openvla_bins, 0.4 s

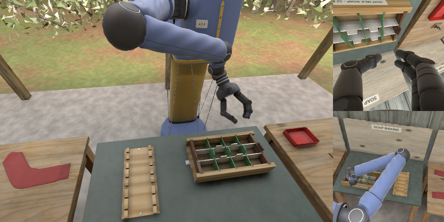R 354 29 761, 43 90 -1, 90 -43 -6, 34, tips 0 -29 176, 15 28 178, -15 28 178. Base. Camera 1605, 2 -70 -71

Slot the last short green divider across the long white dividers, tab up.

done
